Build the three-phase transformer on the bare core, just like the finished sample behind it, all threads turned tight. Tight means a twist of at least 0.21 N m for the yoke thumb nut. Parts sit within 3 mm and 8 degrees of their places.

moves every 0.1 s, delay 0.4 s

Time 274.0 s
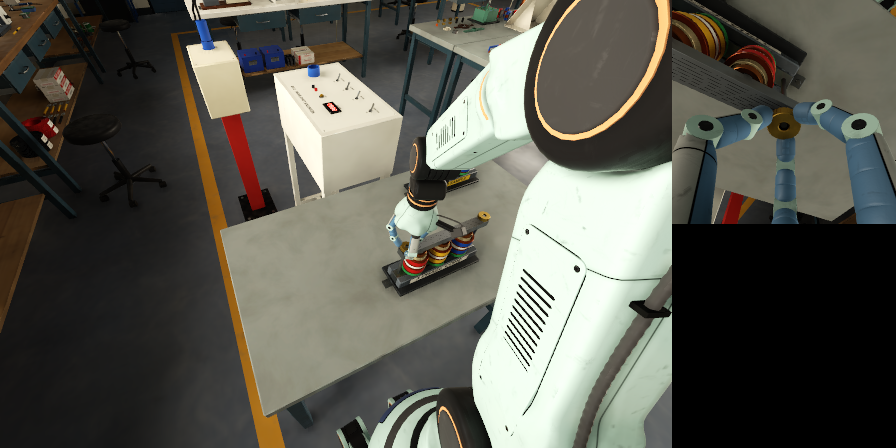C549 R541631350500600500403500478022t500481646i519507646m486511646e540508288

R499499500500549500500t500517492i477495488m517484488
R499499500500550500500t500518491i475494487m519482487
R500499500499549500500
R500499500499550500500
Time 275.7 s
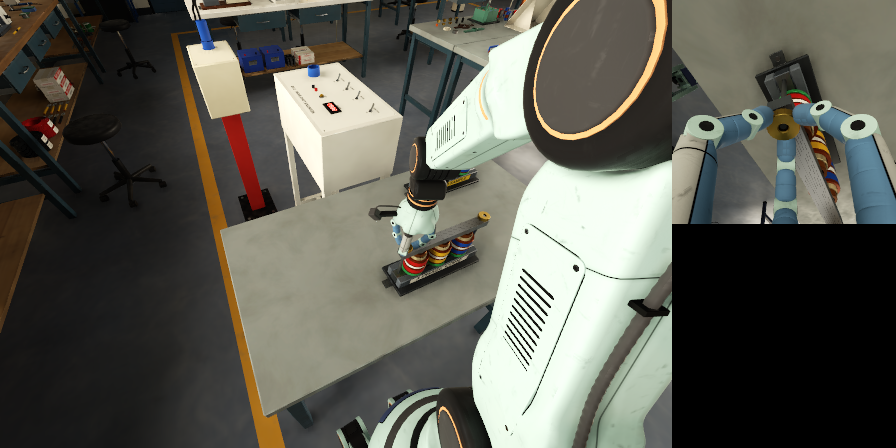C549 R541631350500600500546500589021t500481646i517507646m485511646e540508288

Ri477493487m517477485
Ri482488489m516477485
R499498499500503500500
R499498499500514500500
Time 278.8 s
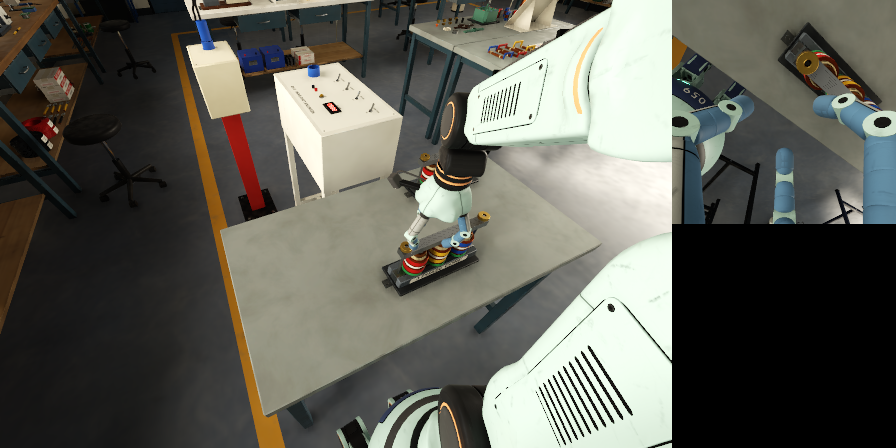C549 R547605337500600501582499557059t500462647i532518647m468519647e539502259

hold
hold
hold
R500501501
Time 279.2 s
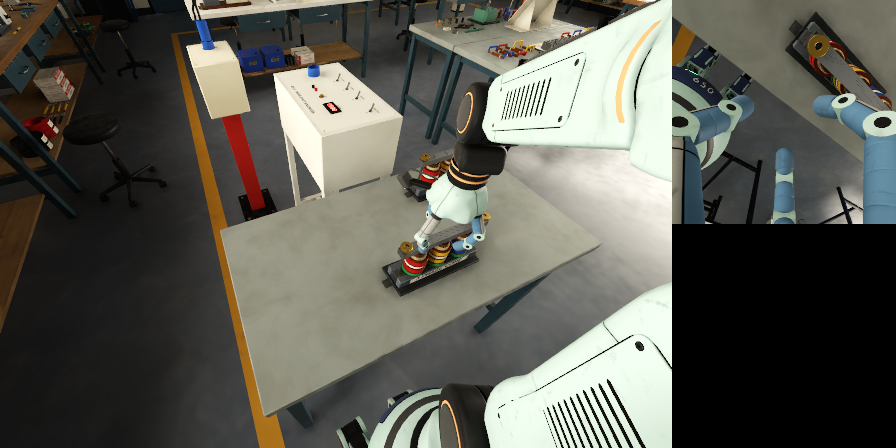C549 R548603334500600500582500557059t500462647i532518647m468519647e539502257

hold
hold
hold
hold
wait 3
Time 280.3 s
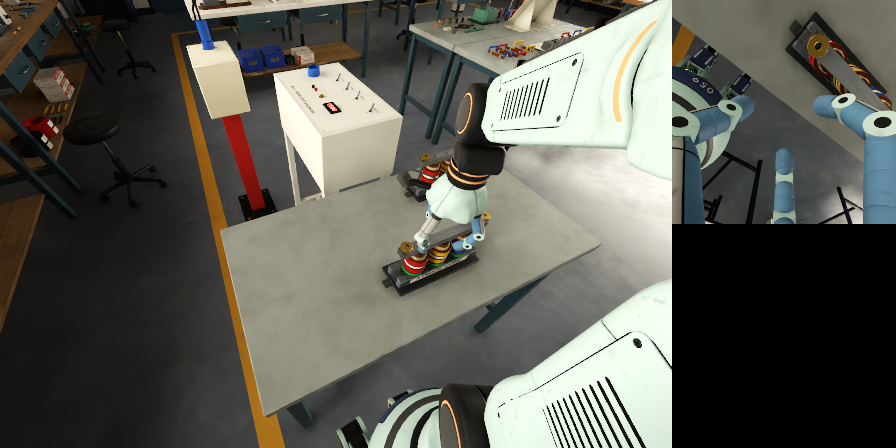C549 R548603334500600500582500557059t500462647i532518647m468519647e539502257

hold
hold
hold
hold
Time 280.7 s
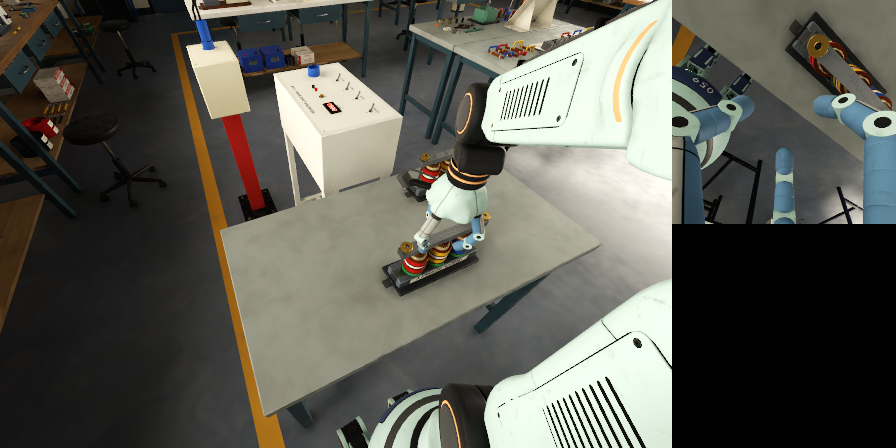C549 R548603334500600500582500557059t500462647i532518647m468519647e539502257

done
